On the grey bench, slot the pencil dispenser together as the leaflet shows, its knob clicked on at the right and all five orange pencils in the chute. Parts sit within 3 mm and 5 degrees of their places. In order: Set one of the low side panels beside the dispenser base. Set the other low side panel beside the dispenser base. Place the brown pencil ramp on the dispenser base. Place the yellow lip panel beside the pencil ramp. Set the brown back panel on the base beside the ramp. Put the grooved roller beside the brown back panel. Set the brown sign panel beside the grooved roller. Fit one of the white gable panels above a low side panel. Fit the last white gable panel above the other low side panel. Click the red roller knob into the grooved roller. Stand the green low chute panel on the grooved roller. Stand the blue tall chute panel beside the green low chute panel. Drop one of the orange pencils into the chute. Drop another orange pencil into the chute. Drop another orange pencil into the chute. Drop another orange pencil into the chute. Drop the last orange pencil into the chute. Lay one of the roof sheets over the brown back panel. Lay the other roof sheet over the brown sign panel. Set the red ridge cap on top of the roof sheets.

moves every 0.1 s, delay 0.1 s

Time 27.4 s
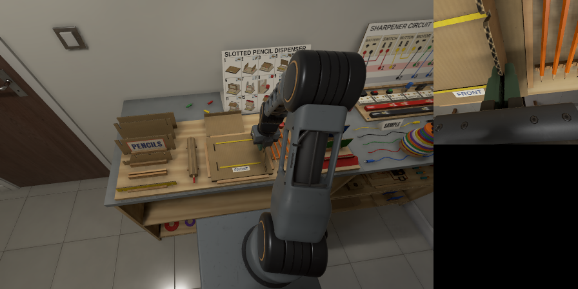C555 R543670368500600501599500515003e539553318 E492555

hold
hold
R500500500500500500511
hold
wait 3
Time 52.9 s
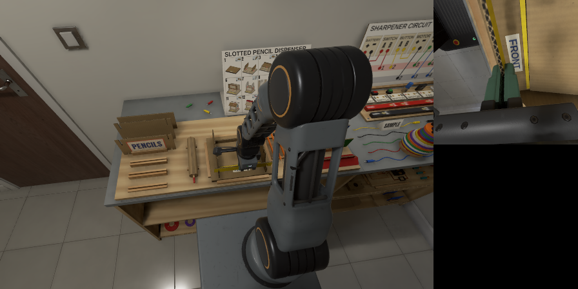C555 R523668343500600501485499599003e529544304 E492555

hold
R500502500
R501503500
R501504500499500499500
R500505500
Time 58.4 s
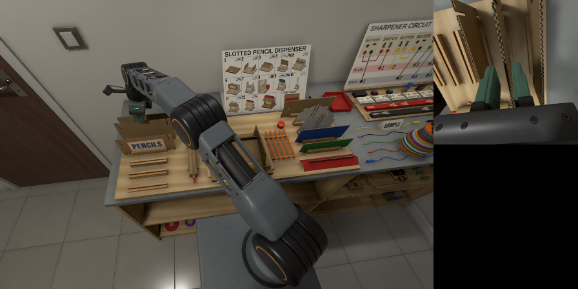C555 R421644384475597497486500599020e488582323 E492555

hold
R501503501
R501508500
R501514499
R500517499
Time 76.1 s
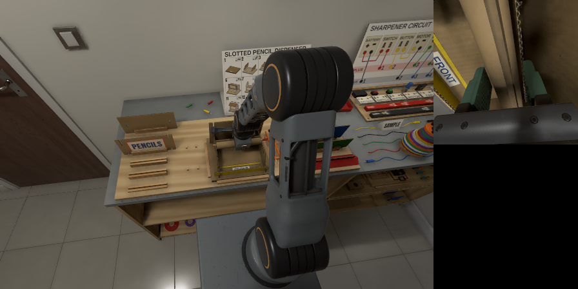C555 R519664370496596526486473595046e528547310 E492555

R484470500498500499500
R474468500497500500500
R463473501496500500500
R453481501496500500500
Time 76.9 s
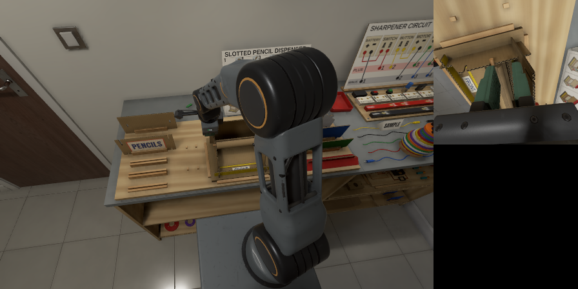C555 R487647370498598517486483597021e519544302 E492555

R442501500496500500500
R441501501496500500500
R440501501496499500500
R442501501496499500500
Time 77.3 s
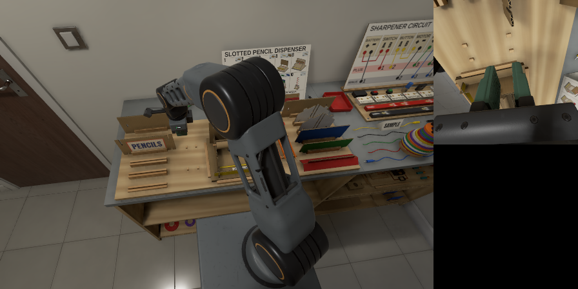C555 R461647370499599511486489598021e507551307 E492555

R442503501495500500500
R444506501495500500500
R449510501496500500500
R457513500497500500500
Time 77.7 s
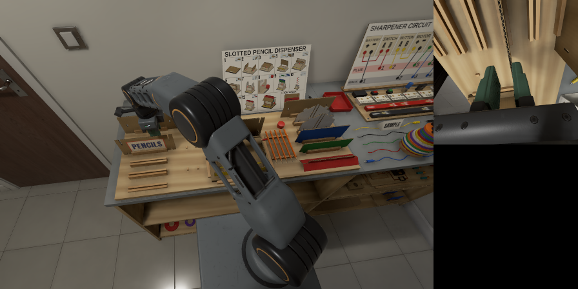C555 R436648370500600504485496599021e493564312 E492555

R470513501498500500500
R482511501
R492506501499500501500
hold
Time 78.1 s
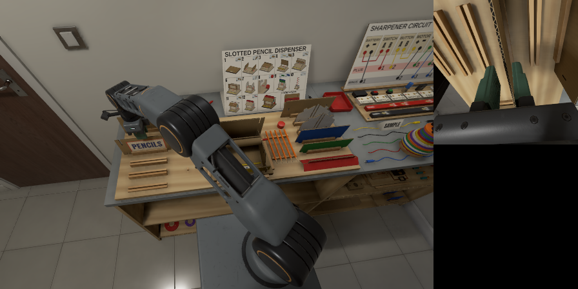C555 R424653370501600501486499599021e484577315 E492555

hold
hold
R500505500
R500511500
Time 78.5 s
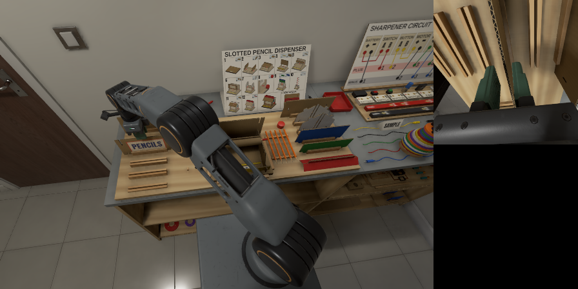C555 R424653370500600501485499599021e483577316 E492555

R501518500
R501522500500500500480
R501519500
R500513500
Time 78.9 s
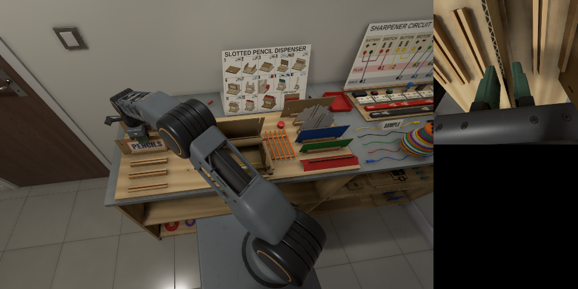C555 R424661370500600500485500599021e482580317 E492555

hold
R500501500
hold
hold
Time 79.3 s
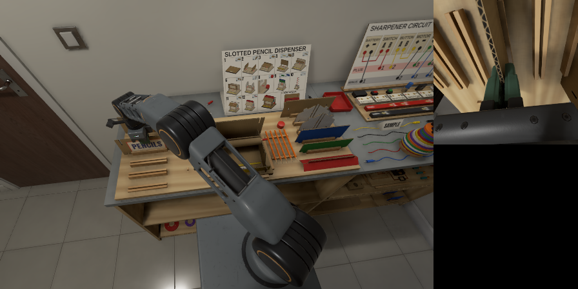C555 R424664370500600501485499599004e482582317 E492555

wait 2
R500495500
R500489500
R500479500
R500469499
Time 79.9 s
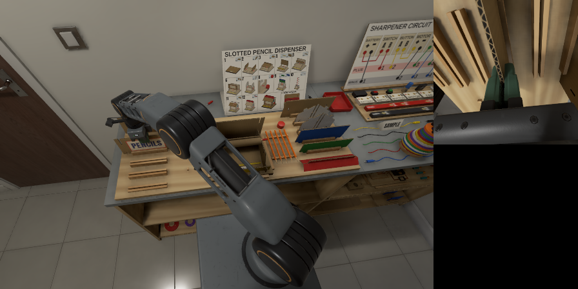C555 R424661370500600501485499599003e482581317 E492555

R502457499
R505451499
R515456498
R528466496
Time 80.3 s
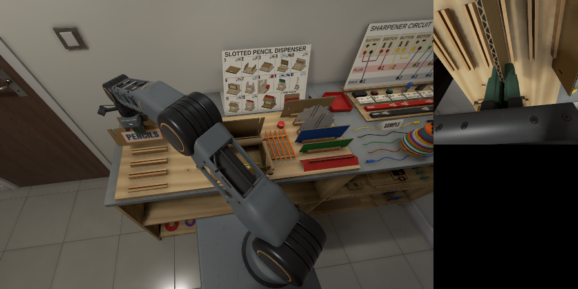C555 R425644369500600501485499599003e485573314 E492555

R543480494
R554491492
R560497491
R562499490
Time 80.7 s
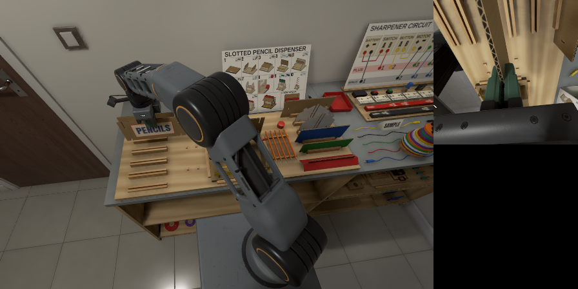C555 R442635367500600501485499599003e497558309 E492555

R562500490
R563500490
R563501490
R562501491
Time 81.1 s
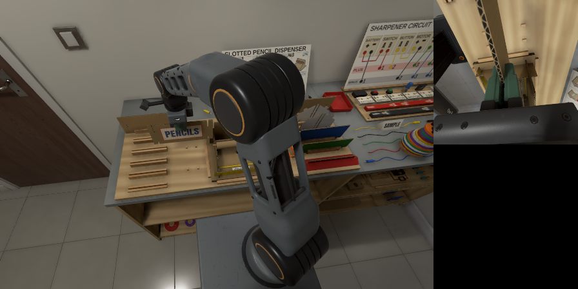C555 R470635363500600501485499599003e512546301 E492555

R562503491
R562505491
R561508491
R559511491
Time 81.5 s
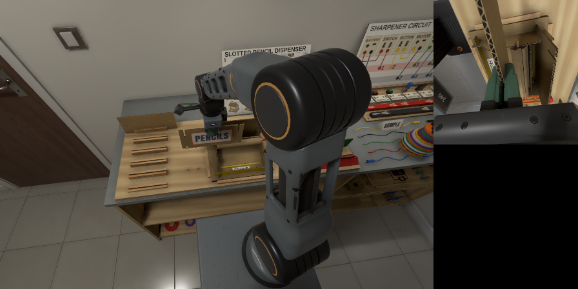C555 R496636359500600501485499599003e524540294 E492555

R550512493501500499500
R539512495
R523510497
R512507499
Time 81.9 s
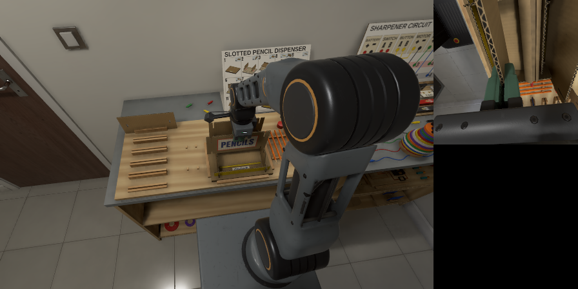C555 R518641355500600501485499599003e530538291 E492555

R504504500
hold
R500500500
hold
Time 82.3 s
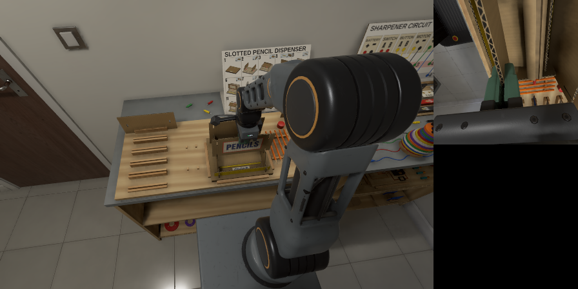C555 R521643355501600501485499599003e531539291 E492555

hold
R500502500
R501503501
R501505501
R500505501
R500505500
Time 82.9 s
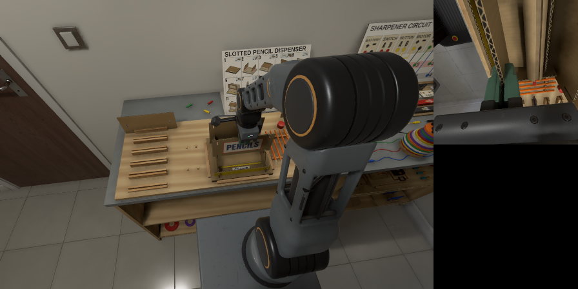C555 R521644355501600501485499599003e531539292 E492555

R500505499
R500506499
R500506500
R500505500
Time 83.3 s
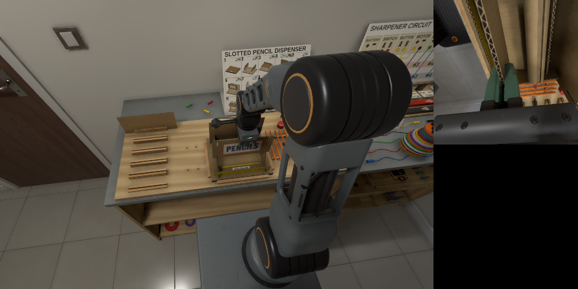C555 R521647355500600501486499599003e531539294 E492555

R500505500
R500506500
R500506500
R500505500499500500500
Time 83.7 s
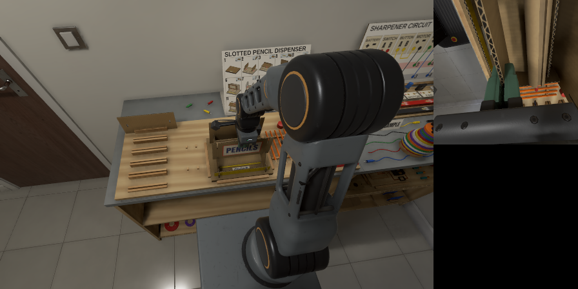C555 R521649355501600501485499599003e530540296 E492555

R500505500
R500506500
R500506500
R500505500
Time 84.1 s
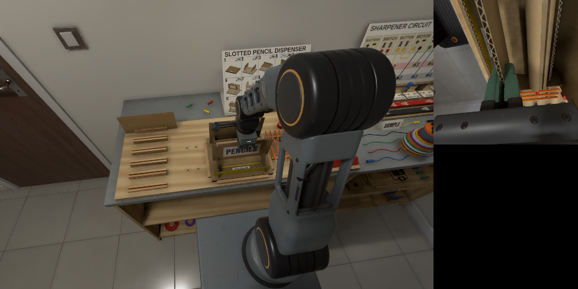C555 R521652355501600501485500599003e530541298 E492555

R500504500
hold
hold
R500502499500500500511
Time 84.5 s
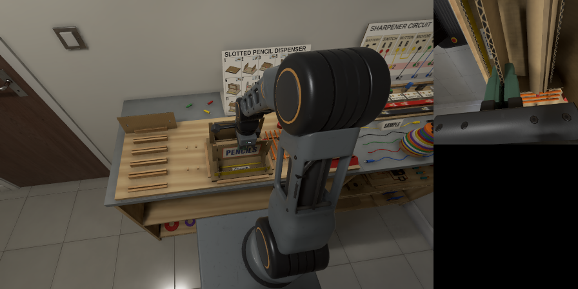C555 R521653355500600501485500599003e530541299 E492555

hold
hold
R500501500
hold
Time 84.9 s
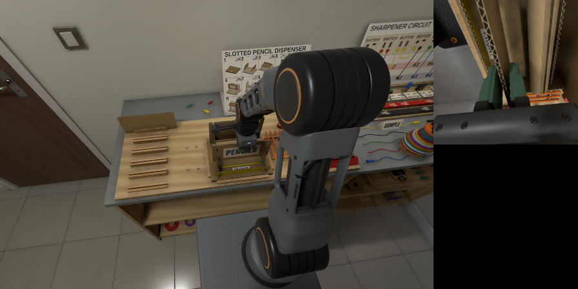C555 R521653355500600501485499599014e530541299 E492555

R501496500
R500492500
R500485500500502500500
R501478500501504499506
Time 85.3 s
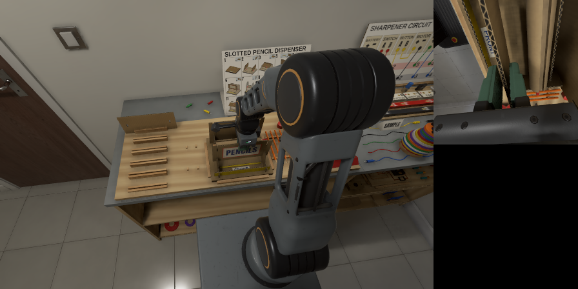C555 R521651355500600501486499599014e530541298 E492555

R505476503501510499500
R510479505501517500500
R518485509502523500500
R524492512502527499500
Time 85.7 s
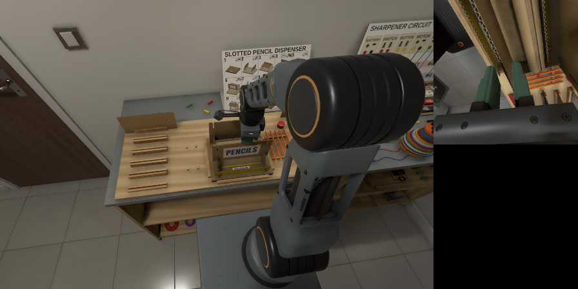C555 R524641357501600502505497600020e532539291 E492555

R528497514502529499500
R530500515502529499500
R531500515503529499500
R531500515503529499500
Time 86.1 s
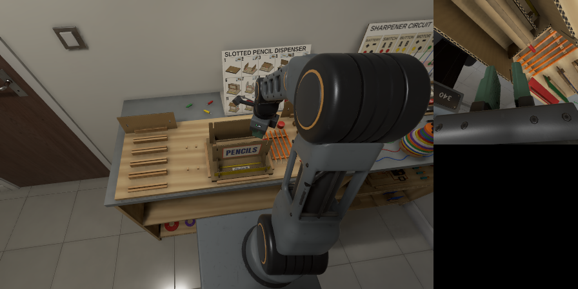C555 R537640363504600505547494588020e534539293 E492555

R531500515503529499500
R531500515502530499500
R531500515502530499500
R531500515503529498500
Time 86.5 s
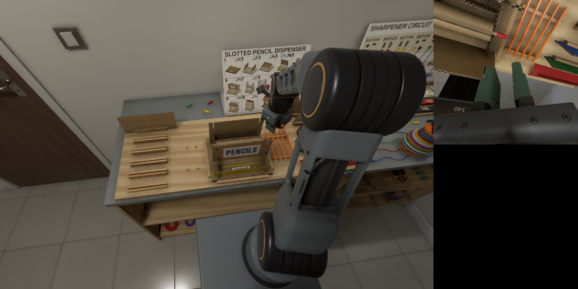C555 R550640369507600506581491558020e538541298 E492555

R532500515503529498500
R532500515503529499500
R531500515504529499500
R530500514504529499500
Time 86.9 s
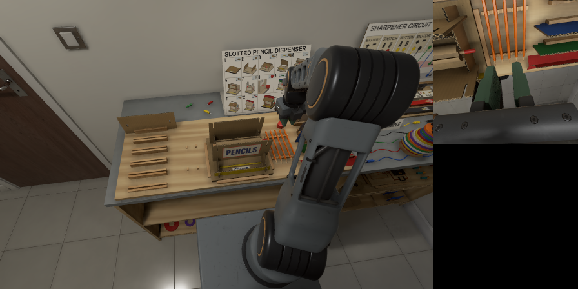C555 R564640376511599506598488517020e542544304 E492555

R530499514505529499500
R531500515505529499500
R531501515505529499500
R530502515506529499500
